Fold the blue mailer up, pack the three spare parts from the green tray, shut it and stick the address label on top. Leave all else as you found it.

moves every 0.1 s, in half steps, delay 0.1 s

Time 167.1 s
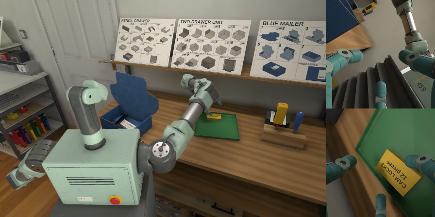C532 R572659505567573489428568512078t500453647i541524647m459524646e546599444 L433660439598483491484401504060t500538646i533481647m467481646e321682400

R538542499
R539554500
R525550498
R510532491502498501500
R500518485
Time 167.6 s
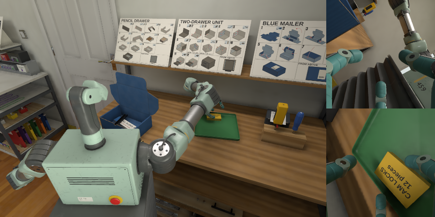C532 R577666505567573489428568511078t500453647i541524647m459524646e548604444 L433660439598484491484401504060t500538646i533481647m467481646e321682400

R497512481
R497512483
R499520488
R499524493
R500522496
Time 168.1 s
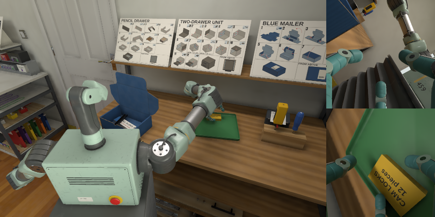C532 R577669503567574490427568511078t500453647i541524647m459523646e551605442 L433660439598483491484401504060t500538646i533481647m467481646e321682400

hold
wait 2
Ri500502500m500501501
hold
Rt500504500i496500500m504499501
Rt500512500i489495500m511495500
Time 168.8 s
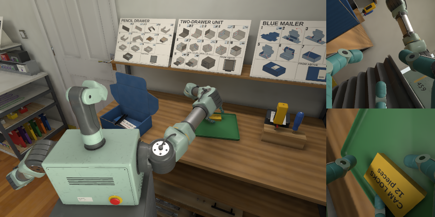C532 R577672503567574490427568511077t500453647i541522646m459522647e551607442 L433660439598483491484401504060t500538646i533481647m467481646e321682400

R501502498t500512500m511495500
R499502497t500512500i489495500m511495500
Rt500503500i499500500m502500500
R495498498t500502499i493498498m507498498
R494498499t500506497i486494495m515494495
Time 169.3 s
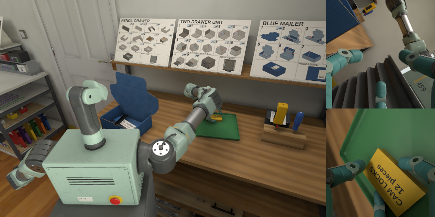C532 R577673503567574490427568511057t500467647i534518647m466517647e551607442 L433660439598483491484401504060t500538646i533481647m467481646e321682400

R494498499t500513495i478489492m522489492
Rm522490492
hold
hold
hold
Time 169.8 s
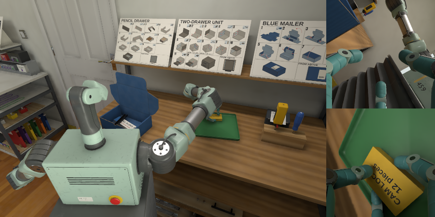C532 R576673503567574490427568511044t500479642i533511645m468511645e550608442 L433660439598483491484401504060t500538646i533481647m467481646e321682400

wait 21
R499480497
R497464497
R495450498
R493448497
R489452495499498502500
R484458493498496504500
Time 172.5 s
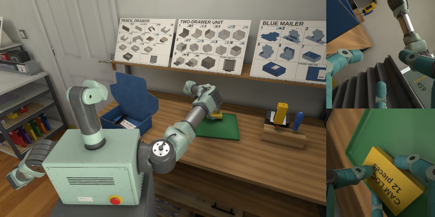C532 R576667503567574490427568511044t500479642i533511645m468511645e550604442 L433660439598483491484401504060t500538646i533481647m467481646e321682400

R473462486498492505500
R464464478497488507500
R450466469495484511500
R442466463494480515500
R429466458493474516500
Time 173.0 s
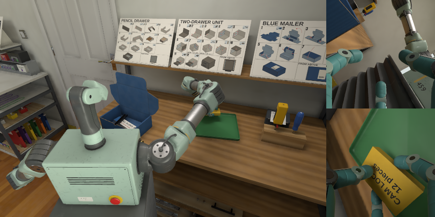C532 R571661500565576493424565506044t500479642i533511645m468511645e552598439 L433660439598483491484401504060t500538646i533481647m467481646e321682400

R421468452492470518500
R412468448491466520500
R405470443491464520500
R398470440493460521500
R392472437493458521500
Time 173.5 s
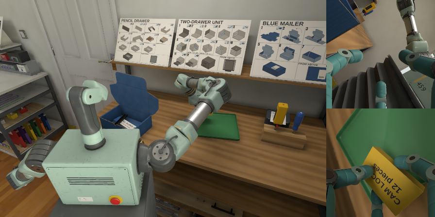C532 R555655492556583501418556487044t500479642i533511645m468511645e556591432 L433660439598483491484401504060t500538646i533481647m467481646e321682400

R386472437495454522500
R383472438497454521500
R379474438498452519500
R376476439501452518500
R374478440502450516500
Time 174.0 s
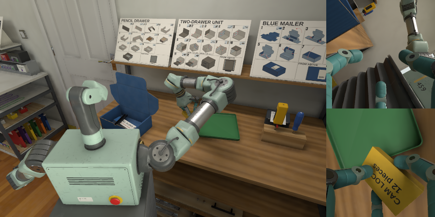C532 R533651482543589513419544461044t500479642i533511645m468511645e559588426 L433660439598483491484401504060t500538646i533481647m467481646e321682400

R373480442502450514500
R373480446505452513500
R371482450506454511500
R373484457507458510500
R375486462508460506500
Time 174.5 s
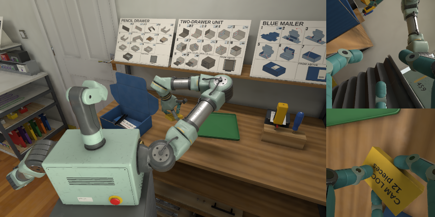C532 R509647472528592527432539438044t500479642i533511645m468511645e556586428 L433660439598483491484401504060t500538646i533481647m467481646e321682400

R378488470509464504500
R381488478511466505500
R386490487510472502500
R391490495511476500500
R398494508510482498500
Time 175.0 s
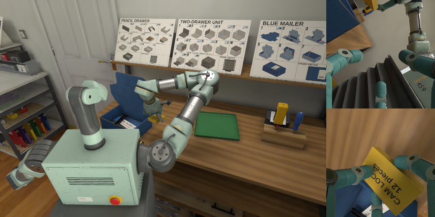C532 R485645467518591538447542426044t500479642i533511645m468511645e544583438 L433660439598483491484401504060t500538646i533481647m467481646e321682400

R402494518510488498500
R406496531511494494500
R404498539513500490500
R400500548519506482500
R393502553521510477500
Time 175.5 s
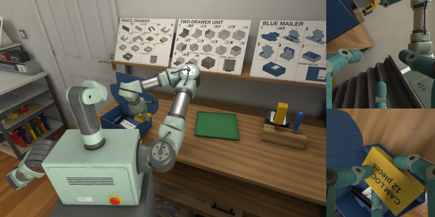C532 R466644471517587546455548425044t500479642i533511645m468511645e524580447 L433660439598483491484401504060t500538646i533481647m467481646e321682400

R389502558526514472500
R391502559526516472500
R420502543520512478500
hold
R485498509
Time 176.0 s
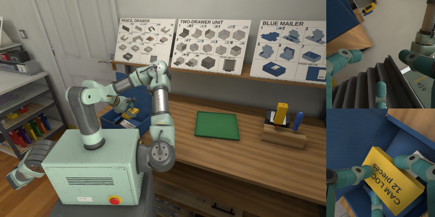C532 R446645483536576555459565436044t500479642i533511645m468511645e491576450 L432660439598483491484401504060t500538646i533481647m467481646e321682400

hold
hold
hold
hold
hold
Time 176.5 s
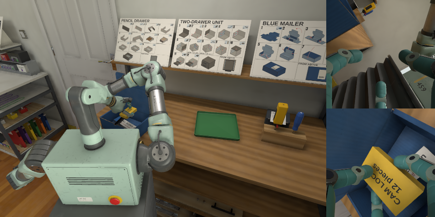C532 R444645485538574556459568439044t500479642i533511645m468511645e487576450 L433660439598483491484401504060t500538646i533481647m467481646e321682400

R502496496
hold
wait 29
R505534502
R508568508
R509594509
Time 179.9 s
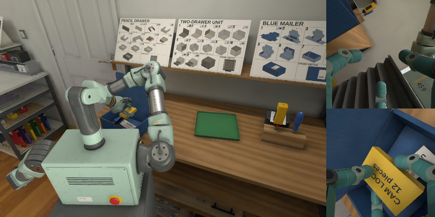C532 R444645484538574556459568439044t500479642i533511645m468511645e487577450 L432660439598483491484401504060t500538646i533481647m467481646e321682400

R508594508
R505582502
R503566499
R501548498
R501532498
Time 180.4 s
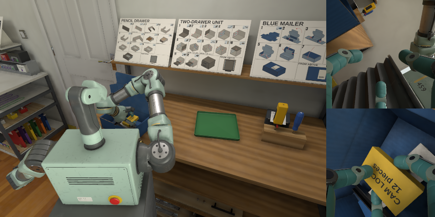C532 R445662486538574556459568439044t500479642i533511645m468511645e486588455 L432660439598483491484401504060t500538646i533481647m467481646e321682400

R503518499
hold
hold
R502498496
hold
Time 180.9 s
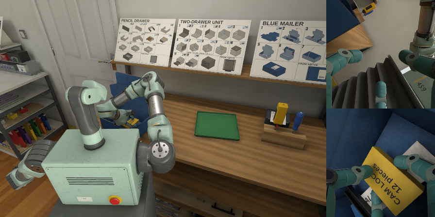C532 R445667486538574556459568439044t500479642i533511645m468511645e485591457 L432660439598483491484401504060t500538646i533481647m467481646e321682400

hold
hold
hold
R503496497
R505496498
hold
hold
hold
R501498498
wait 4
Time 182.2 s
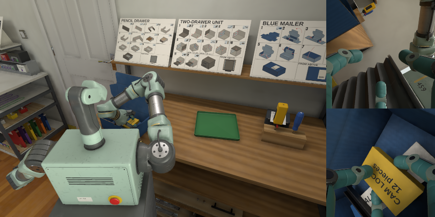C532 R445667486538574556459568439044t500479642i533511645m468511645e485591457 L432660439598483491484401504060t500538646i533481647m467481646e321682400

Ri481493493m519493493
Rt500496501i485495495m515495495
Rt500486503i496502499m504502499
Rt500477505i506510502m493510502
Rt500478504i510512502m490512502
Ri510511501m490511501
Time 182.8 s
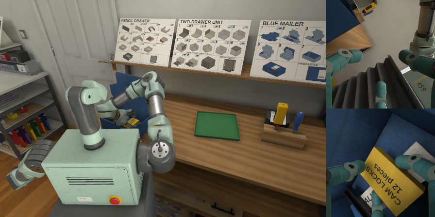C532 R445667486538574556459568439060t500462646i535514646m465514646e485591457 L432660439598483491484401504060t500538646i533481647m467481646e321682400

Ri504509500m495508500
Ri500505500m499505500
hold
Ri499503500m501504500
Ri499504500m501504500
Rm501505500
Ri498504501
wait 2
R503472497i499504500m501505500
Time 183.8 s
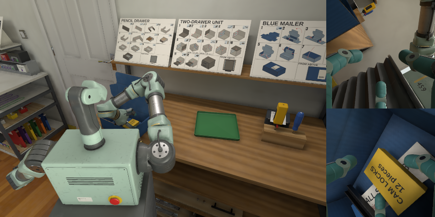C532 R445667486538574556459568439077t500453647i541522647m459523646e485591457 L432660439598483491484401504060t500538646i533481647m467481646e321682400

R502444496
R502416496
R499404493i501499500m499498501
R498400490i501498500
R495406487m499497500
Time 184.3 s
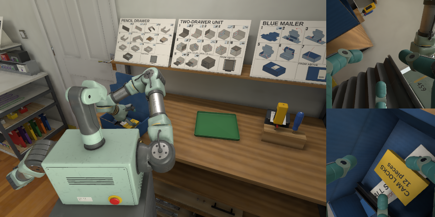C532 R445657486538574556460568439079t500453647i540526647m460527646e487584454 L432660439598483491484401504060t500538646i533481647m467481646e321682400

R496430489
Ri500499500
Rm500499500
hold
hold
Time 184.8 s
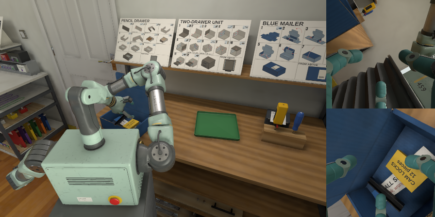C532 R444645484537574556459568439078t500453647i541524647m459524647e488576450 L432660439598483491484401504060t500538646i533481647m467481646e321682400

R531494479494494508500 L490466507504504511500
R560490459490486517500 L479440513507506518500
R589486441485480524500 L479438513508506521500
R601484435483478528500 L490458509
R604484432483478528500
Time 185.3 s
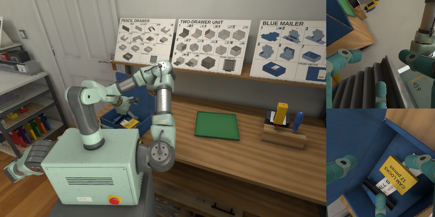C532 R452644479528579555459561433078t500453647i541524647m459523647e499576450 L430653441599492489492400502060t500538646i533481647m467481646e318675406

R596486435486478527500
R572490451489484519500
R542494470
R517496486496496505500 L501498498
R504498495
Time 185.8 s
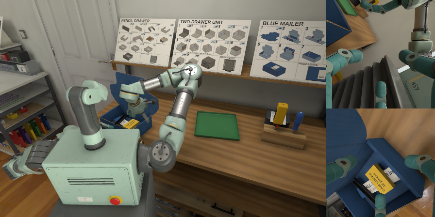C532 R466642469510586551459550424078t500453647i541524647m459523647e528579445 L430652441599493488493400501060t500538646i533481647m467481646e317672407

hold
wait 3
L503498497
L505498498
hold
hold
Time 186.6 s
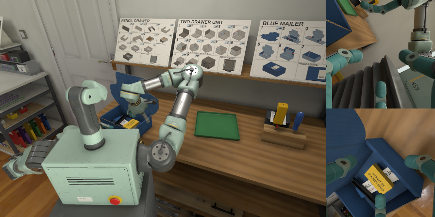C532 R466643469509586550459549423078t500453647i541524647m459523647e529580444 L430652441599493488493400501060t500538646i533481647m467481646e317672407

hold
hold
B500502497
B498508487
B496518472
B494528455
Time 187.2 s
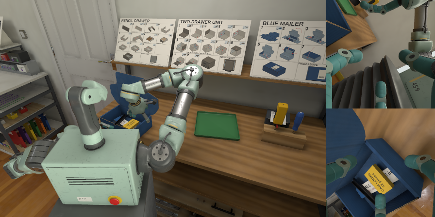C532 R467643469510586550458549424078t500453647i541524647m459523647e529580443 L430652442599493487493400501060t500538646i533481647m467481646e316672409

B493537442
B492544431
B491548424
B491549421
B492548423
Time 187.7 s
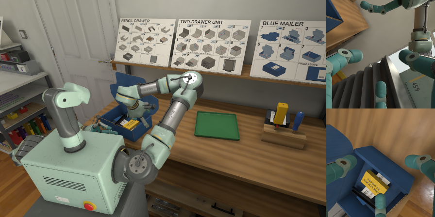C532 R468642459520586547444549434078t500453647i541524647m459523647e525580422 L427652440594493467494400503060t500538646i533481647m467481646e310672431

B492545428
B493540437
B494532450
B496522465
B497511482
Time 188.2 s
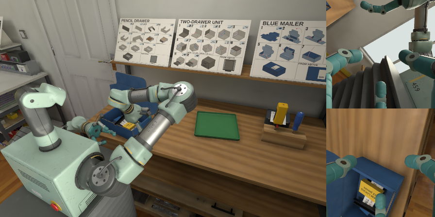C532 R468642448530586541430549448078t500453647i541524647m459523647e515580399 L424652439584493446494400504060t500538646i533481647m467481646e308672457

hold
hold
hold
hold
R500478515499488508500t500502500i498499500m502499500 L486490531514498502500t500501500i501500500m500499500
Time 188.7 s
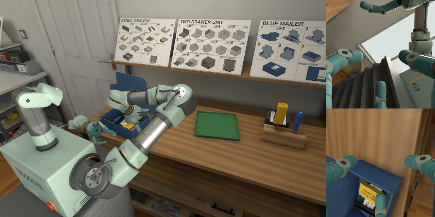C532 R469643446531586540428549451078t500453647i541524647m459523647e514580396 L424652439582493444495400504060t500538646i533481647m467481646e308672461

R507460529498476519500t500505500i496498500m504498500 L477484562530494507500
R513442545498466530500m504498500 L470478592542492510500
R515436550499462532500t500505500i496497500m504498500 L469478600543492512500
R514434552503460534500t500504500i496497500m504498500 L467478604539494515500
R513434554505460533500t500504499i496497499m504498499 L467480604534494517500
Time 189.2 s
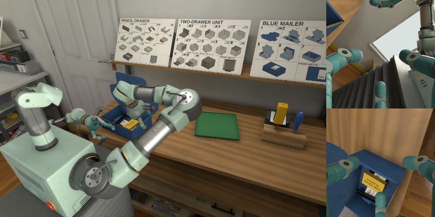C532 R469636452515589542431540440070t500458647i538522647m463521647e519583390 L420651450584506446498401487061t500539646i533481647m467480646e305664465

R513434554507460534500t500509498i489494498m511494498 L467480604529496517500
R513436554510460533500t500503499i497498499m503498499 L468482602525496518500
R514436552512460532500t500499501i501501501m499500501 L469484600518496519500
R514436552514460532500t500496501 L470486598513494521500
R512436551515460531500i503502501m497502501 L471486596507492523500
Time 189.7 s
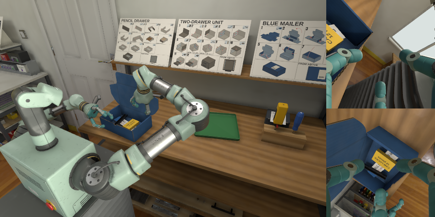C532 R471624463484588546441529424055t500464646i531518646m469518646e525590386 L414648470584525452509406468061t500539646i533481647m467480646e304653470

R512436553517462531500 L471488596502492525500
R512436553519464530500 L473488595495490526500
R512436553523464532500 L473490595490488528500
R512438553525466533500 L476490594485484528500
R512438553526466531500 L476492588481482529500
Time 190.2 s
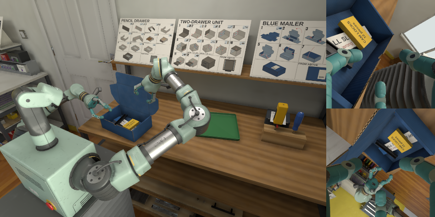C532 R472612474456576547456527414062t500461647i534519647m466520647e526596388 L409647490581538456526409469061t500539646i533481647m467480646e307645475

R512438553527468532500 L483494563484486521500
R510442551528470530500
R508456536523480523500 L495496511
hold
hold
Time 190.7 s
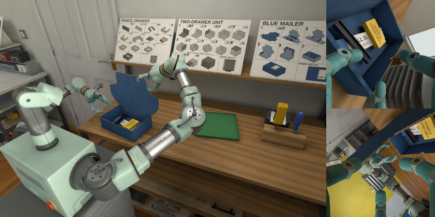C532 R474601484432557546469535412062t500461647i534519647m466520647e523602396 L406646502579545459540411479061t500539646i533481647m467480646e311641479

hold
hold
R501498498500500500500
hold
hold
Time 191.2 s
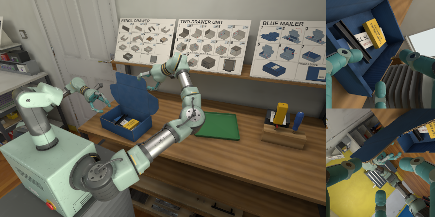C532 R474599485430554547469536412062t500461647i534519647m466520647e523602397 L406646502579545459540411479061t500539646i533481647m467480646e311641479

hold
R470516519497500501500 L507504494
R440534541497500503500 L513510490
R424548554 L516518488
R430548550 L513522490
R451538533505500498500 L508524492
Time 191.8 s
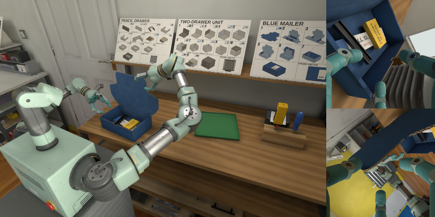C532 R467603490430554546469535411062t500461647i534519647m466520647e520604402 L407647501579545459540411479061t500539646i533481647m467480646e312642479

R469528515512500492500 L505524493
R484520502524500486500 L503526493
R489516495533500480500 L502526495
R492512494539500476500 L502520496
R492512492542500475500 L501514498i500498500
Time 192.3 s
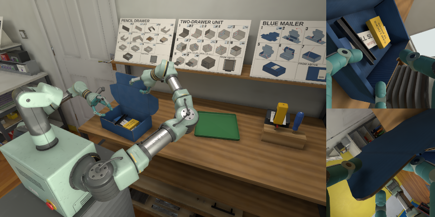C532 R461609495433554551471544415062t500461647i534519647m466520647e519608404 L408652500579545459540411479060t500539646i534482647m467482646e311644478

R493510490539500476500 Lm499496501
R494508489536500477500 Li500495500m498494501
R493506486533500480500 Li500494500m498493501
R493504486530500481500 Li501493501m498492501
R493506486530500482500 Li501492501
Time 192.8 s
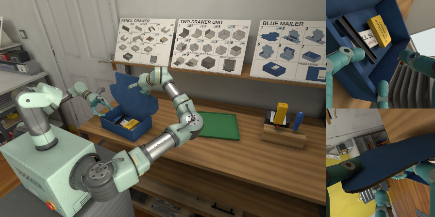C532 R459612494442550564481568429062t500461647i534520647m466520647e523611399 L408653500579545459540411479058t500539646i534485646m467486646e312644478

R493506486528500482500 Li501491501m498491501
R494506489527500483500 Lm497490501
R494506489527498483500 Li501490501m497489501
R494508489527498483500i503498500 Li501489501m497488501
R493510490527498483500i504497500 Li501488501m498488501
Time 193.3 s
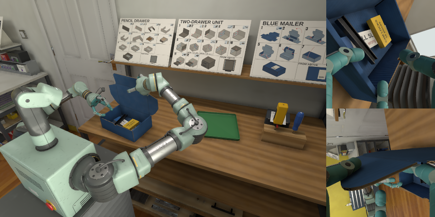C532 R458613492447545573489581442062t500460647i531521647m466520647e526613396 L408653500579545459540411479059t500539646i534484646m467485646e312644478

R493510490527500483500t500502500i505497500 Lm498487501
R495510491527500483500t500503500i506497500 Li501488500
R494512493527498483500i507497500 Lm498487500
R496514494528498482500t500504499i509497501 Li501488500
R496516494530498482500t500505499i510497501 Lm497487500
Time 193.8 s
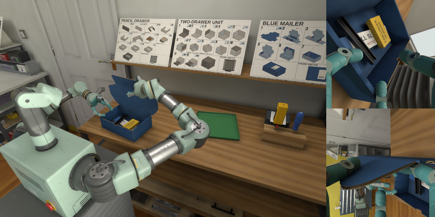C532 R457614490452538579498590456061t500459647i529520646m466520647e528616393 L408653500579545459540411479061t500539646i534482646m467482647e312644478

R494518493530498481500i510497501
R496520494530498481500t500505499i511497501
R496520494531498479500t500506499 Li501488501
R496524494528498482500i511499501
R494526493524498485500i511501501 Lm497487500
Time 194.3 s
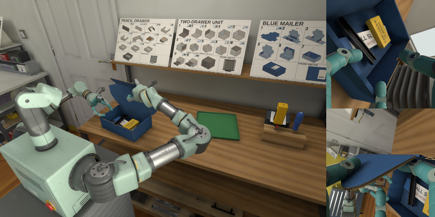C532 R457617489456528585510596474061t500459647i531517646m466520647e529622391 L408652500579545459540411479061t500539646i534481646m467481647e312644478

R494538489517498490500t500506499i511502501 Li501488501
R492552488i510504501e502546490
R495564491503498499500i510505501 L501516498
R500570500496498500500t500508498
R506568511492500503500t500506499i500503500m501499500 Li501488500
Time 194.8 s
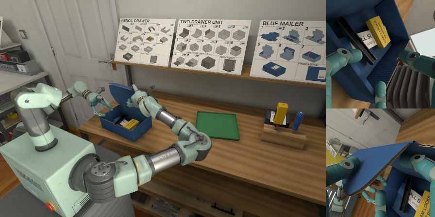C532 R455623487458520588517597486067t500458647i540517647m466520647e530630389 L408652500579545459540411479062t500539646i534481647m467481647e312644478

R513558519489500504500t500507498i488498498m507496498
R512542518t500511497i480494496m513492496
R507520510492500503500t500516496i477490494m518489494 Lm496487500
R497484492t500502500i501502500m494503501
R493450477491500505500t500500501i508505503
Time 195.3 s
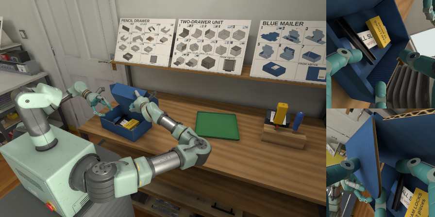C532 R456632489456523587515597482047t500461646i526514644m477513644e529635389 L408652500579545459540411479061t500539646i534481646m467481647e312644478

R515418472482502512500
R543406471470500518500 Li501487501
R572422466464496512500t500501500i502501500
R582448458465488504500
R588470449470480493500
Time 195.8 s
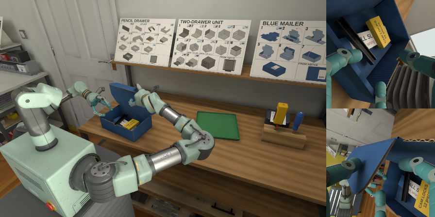C532 R461620485455531584509595470061t500461647i533519647m467519646e532623385 L408652500579545459540411479062t500539646i533481647m466480647e312644478

R588482445476474485500
R585488446478468480500
R577490449481464479500 Li502488500
R564492458484464478500
R549492469486464478500
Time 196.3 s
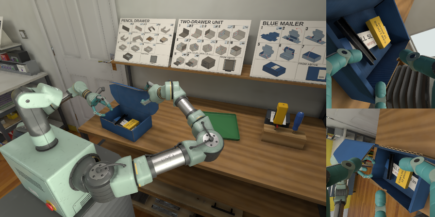C532 R477617475447548569522587456062t500461647i534519647m466519646e536614374 L408652500579545459540411479062t500539646i533480647m466480647e312644478

R537500486486464476500
R528508501486466476500 Lm497488501
R526520516489466475500 Li502488501
R525530527489468475500
R523540528491472476500
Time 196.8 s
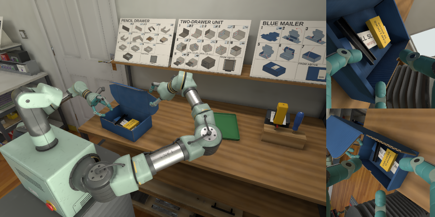C532 R485618471441562551545578456062t500461647i534519647m466519646e534609378 L408652500579545459540411479062t500539646i533480646m466480647e312644478

R517546527491476481500
R502550525494482484500
R485554524494486489500
R462560531495490491500 Lm498489499
R447562536
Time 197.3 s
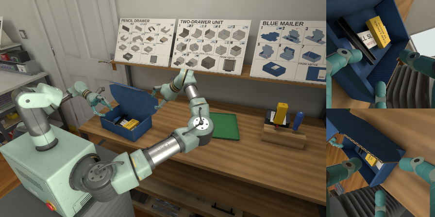C532 R488627476442572538560569461062t500461647i534519647m466519646e529607387 L408652500579545459540411479062t500539646i533480647m466480647e312644478

R454548530
R469528517499498497500 Li503488501
hold
hold
hold
